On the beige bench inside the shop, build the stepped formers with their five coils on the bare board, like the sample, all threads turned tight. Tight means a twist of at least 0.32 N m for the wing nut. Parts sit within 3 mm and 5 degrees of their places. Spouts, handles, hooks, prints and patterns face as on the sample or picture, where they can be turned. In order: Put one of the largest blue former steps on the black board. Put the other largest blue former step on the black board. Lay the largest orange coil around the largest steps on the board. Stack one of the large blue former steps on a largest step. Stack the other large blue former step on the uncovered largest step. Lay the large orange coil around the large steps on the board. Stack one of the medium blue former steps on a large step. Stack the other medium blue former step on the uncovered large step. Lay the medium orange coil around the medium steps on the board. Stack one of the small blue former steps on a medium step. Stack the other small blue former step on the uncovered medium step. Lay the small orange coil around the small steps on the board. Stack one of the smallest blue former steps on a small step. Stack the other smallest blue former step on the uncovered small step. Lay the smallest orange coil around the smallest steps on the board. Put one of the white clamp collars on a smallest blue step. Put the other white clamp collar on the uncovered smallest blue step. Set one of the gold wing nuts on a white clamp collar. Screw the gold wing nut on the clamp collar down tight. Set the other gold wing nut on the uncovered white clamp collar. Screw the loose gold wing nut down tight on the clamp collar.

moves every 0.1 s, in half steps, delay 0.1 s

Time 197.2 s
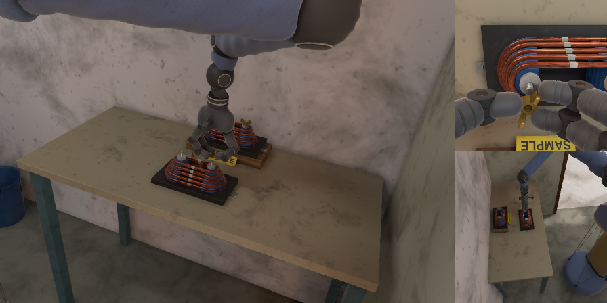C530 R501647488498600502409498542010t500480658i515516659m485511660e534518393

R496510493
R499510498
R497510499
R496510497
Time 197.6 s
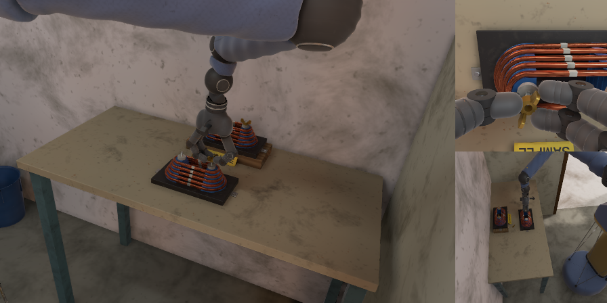C530 R501650487498600503409497542010t500480658i515516659m485511660e534518392

R498506496
R499502498
R497498499
Rt500503499i500499500m500495497
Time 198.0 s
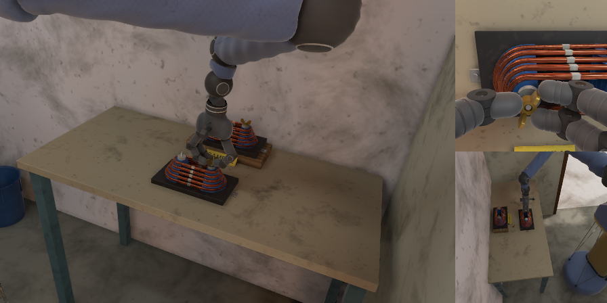C530 R501652487498600503409497542010t500480658i515516659m485510660e534519393

hold
Rm500495498
Rt500502499m500496498
Rt500501500i500499500m500499500
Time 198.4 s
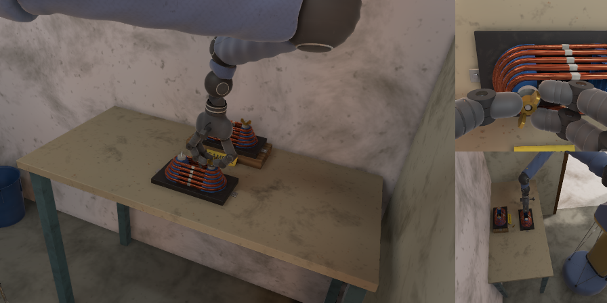C530 R501652487498600503409497542010t500480658i515516660m485510660e534519393

Rt500499500i500501500m500501500
Rt500498500i500502500m500502500
Rt500497500i500504500m500504500
Rt500496500i500505500m500505500
Rt500495500i500505500m500511500
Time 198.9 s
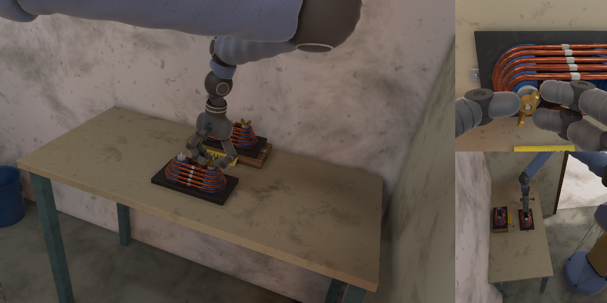C530 R500652487498600503409497542015t500478659i515518660m485512660e534519393

Rt500498500
Ri500502500
Rt500501500
Ri500501500
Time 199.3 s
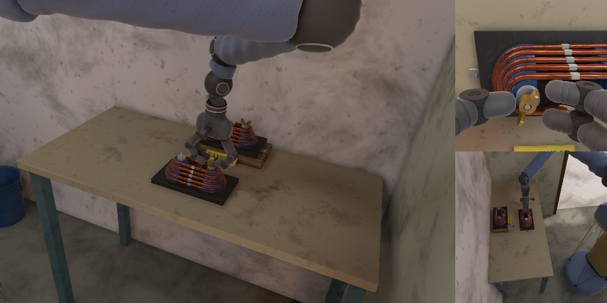C530 R500652487498600503409497542026t500474659i515523660m485522660e534519393

hold
R499496498500502500500
R499492498498514496500
R499490498495528496500
R500492500495538498500
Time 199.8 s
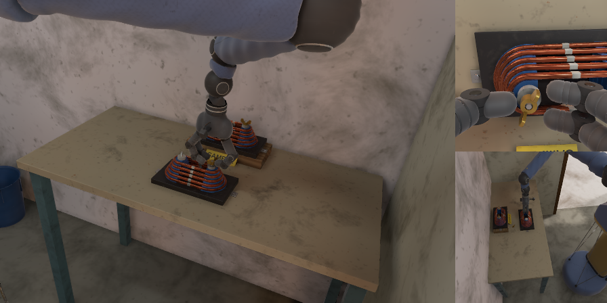C530 R501652487499600502411498546026t500475659i515523660m485523660e534519394

R503494501497542499500
R502496499499540498500
R501498497500532500500
R498498496500518500500
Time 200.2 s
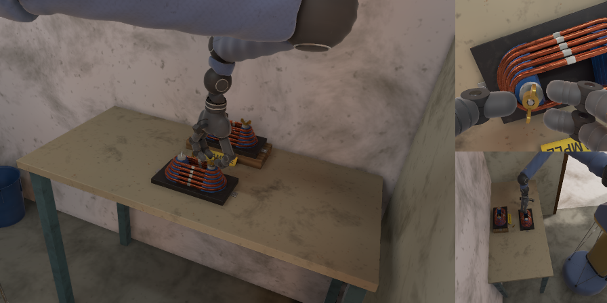C530 R501651488500600500429500571026t500475659i515524660m485523660e534519395

R498496496
hold
hold
Rt500504500i500496500m500495500
Rt500505500i500495500
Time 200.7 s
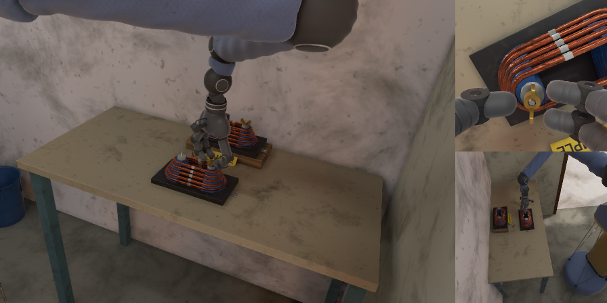C530 R502651487500600500435500576026t500475659i515524660m485523660e534519395

Rt500505500i500495500m500495500
Rt500503500i500495500m500495500
Rt500503500i500495500m500495500
Rt500503500i500495500m500495500
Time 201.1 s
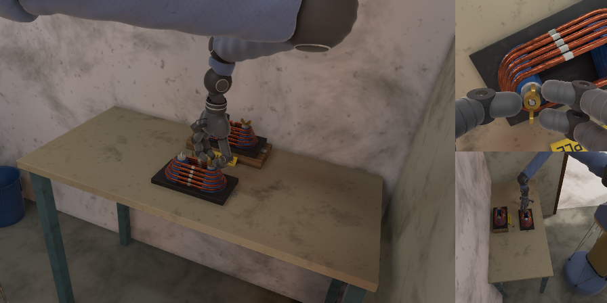C530 R502651487500600500435500576015t500480659i515518660m485518660e534519395

Rt500503500i500495500m500494500
Rt500504500i500495500m500495500
Rt500504500i500495500m500494500
Rt500500499i500500499m500499499
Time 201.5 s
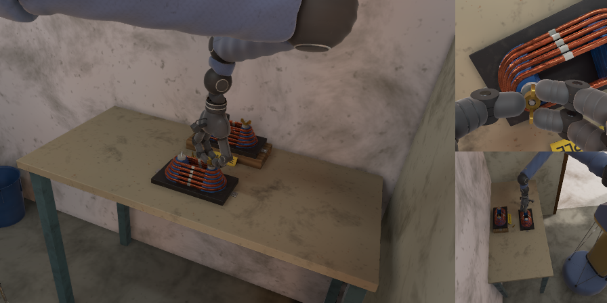C530 R502651488500600500435500576006t500484659i515512660m485512661e534519395

Rt500506496i500495497m500494496
Rt500512492i500490494m500489493
R497496499500506500500t500517489i500486492m500485491
R497496499500530500500t500516490i500487492e502494504
R497496499501556502500t500517490i500487493m500484491
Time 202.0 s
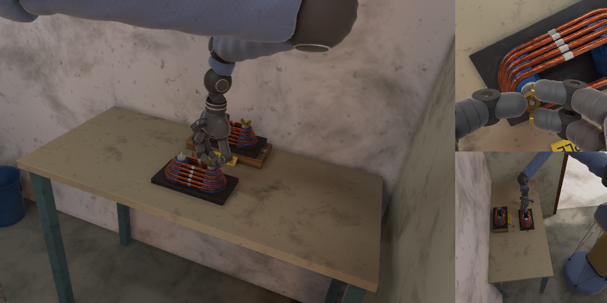C530 R502651488500600500436500577003t500485658i515510659m485511660e534519396

R497496499503576501500
R496496497502586499500
R496496497501590502500
R497498499501592502500
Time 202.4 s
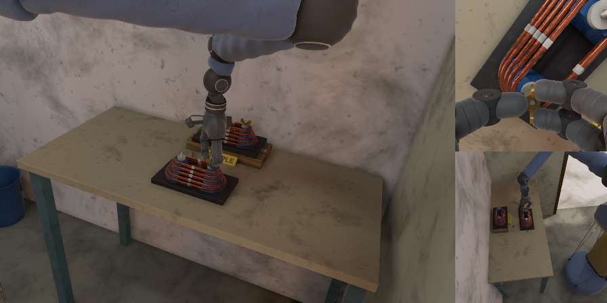C530 R501651487501600500476500597003t500485658i515511660m485511661e534519396

R496498497503592501500
R496496497503588501500
R498498496501572502500
R498498496500554500500
